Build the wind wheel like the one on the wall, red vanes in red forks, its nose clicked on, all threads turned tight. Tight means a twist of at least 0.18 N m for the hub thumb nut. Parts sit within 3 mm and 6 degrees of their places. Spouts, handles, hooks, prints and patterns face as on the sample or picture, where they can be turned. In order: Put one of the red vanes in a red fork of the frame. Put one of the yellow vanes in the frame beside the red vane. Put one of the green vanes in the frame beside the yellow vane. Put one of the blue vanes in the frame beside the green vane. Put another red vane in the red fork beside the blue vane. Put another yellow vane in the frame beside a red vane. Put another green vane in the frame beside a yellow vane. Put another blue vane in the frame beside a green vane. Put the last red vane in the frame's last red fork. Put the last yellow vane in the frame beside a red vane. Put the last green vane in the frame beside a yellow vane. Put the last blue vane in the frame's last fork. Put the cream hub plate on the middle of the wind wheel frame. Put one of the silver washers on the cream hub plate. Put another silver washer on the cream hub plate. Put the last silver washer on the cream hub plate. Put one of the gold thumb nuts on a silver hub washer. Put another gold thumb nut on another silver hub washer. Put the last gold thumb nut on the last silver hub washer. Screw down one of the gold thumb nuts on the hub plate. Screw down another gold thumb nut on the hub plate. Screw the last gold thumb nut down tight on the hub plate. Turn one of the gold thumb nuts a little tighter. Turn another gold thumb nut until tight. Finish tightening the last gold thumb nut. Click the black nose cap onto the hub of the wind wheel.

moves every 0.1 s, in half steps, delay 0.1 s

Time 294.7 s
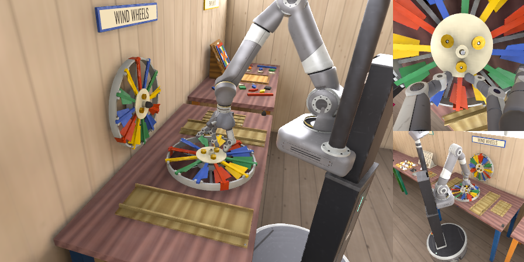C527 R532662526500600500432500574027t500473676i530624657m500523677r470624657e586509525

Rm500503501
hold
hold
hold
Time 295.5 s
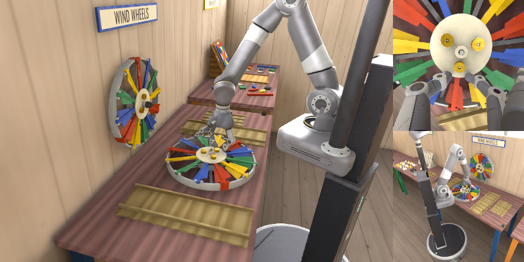C527 R531661525499600500423500564030t500472676i530624657m500526678r470624657e586510526

R484502484501430503500t500505500m500495500
R486502485502434501500
R488502489502446501500t500506500m500494500
R492504493501470503500t500506500m500494500
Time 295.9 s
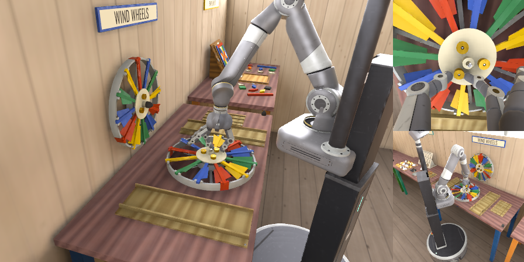C527 R528662522498600500402498519024t500475676i530624657m500523678r470624657e585511529

R498504499499494502500t500502499m500498499
R500504500500516500500t500512495i500497503m500483493r500497503e498502503
R498504499500534500500t500523490i500493506m500467483r500493506
R498504499499546502500t500530485i500493506m500457475
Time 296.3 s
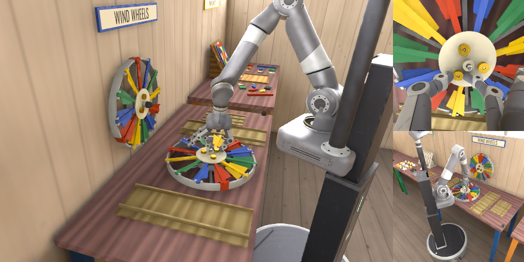C527 R527662522498600501402498519020t500477676i530623658m500520678r470623658e585512530

R498502499499552502500t500529486i500492506m500458476r500492506
R498502499500554500500i500492506r500492506
R497502498502554501500t500528487i500492506r500492506
R497500498501548503500i500492505r500492505
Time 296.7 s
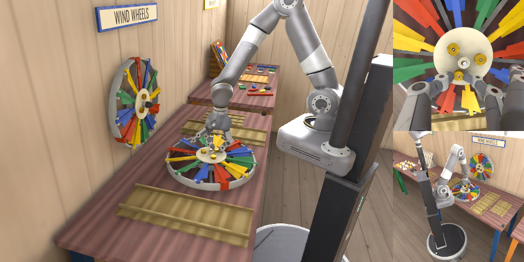C527 R528662522499600501416498554018t500478675i530613666m500519677r470613666e584511527

R496502500501540503500i500492505r500492505
R496502500500524500500i500494504r500493504
Ri500493504r500493504
Ri500496502r500494503
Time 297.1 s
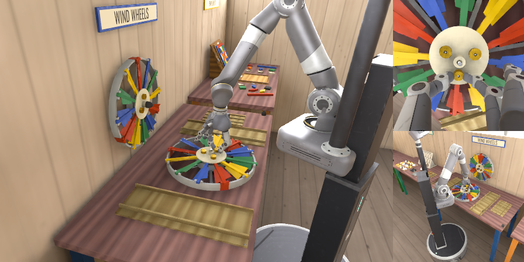C527 R528662522499600502430498571018t500478675i530605672m500519677r470604672e583511523

R496500500501502503500
Ri500498501r500496502
Ri500497501r500496502
R496502500500506500500
